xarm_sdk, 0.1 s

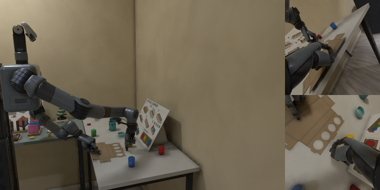R 622 -157 42, -3 -50 -86, 7 86 -50, 0, tips 35 77 95, 29 107 122, 6 41 65, -13 38 59. L 392 -46 -2, 22 -7 -97, -79 57 -22, 0, tips 35 -77 94, 29 -109 121, 6 -41 65, -13 -38 59. Base. Camera 230 -1393 622, 35 92 -18, 93 -36 -1
right.set_servo_cartesian([621.7, -156.8, 42.5, -149.8, 0.5, 176.0])
right.set_gripper_position(0)
right.move_thumb(35.5, 77.4, 94.8)
right.move_index(29.2, 107.1, 121.9)
right.move_middle(5.6, 40.7, 64.6)
right.move_ring(-13.0, 37.5, 59.4)
left.set_servo_cartesian([392.2, -46.0, -2.4, -167.2, 3.9, -124.7])
left.set_gripper_position(0)
left.move_thumb(35.4, -76.9, 94.1)
left.move_index(29.4, -108.7, 120.7)
left.move_middle(5.6, -40.7, 64.9)
left.move_ring(-13.0, -37.5, 59.2)
base.move(0.0, 0.0, 0.0)

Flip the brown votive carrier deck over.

right.set_servo_cartesian([607.6, -170.3, 36.1, -147.9, 0.0, 174.2])
right.move_thumb(35.5, 77.5, 94.8)
right.move_index(30.2, 114.3, 118.8)
right.move_middle(5.6, 40.7, 64.5)
right.move_ring(-12.8, 37.5, 59.3)
left.set_servo_cartesian([395.7, -42.9, -12.5, -169.3, 4.5, -126.2])
left.move_thumb(35.3, -76.9, 95.0)
left.move_index(28.4, -95.0, 124.5)
left.move_middle(5.6, -40.3, 65.1)
left.move_ring(-12.8, -37.5, 59.1)
base.move(0.1, 0.0, 0.0)
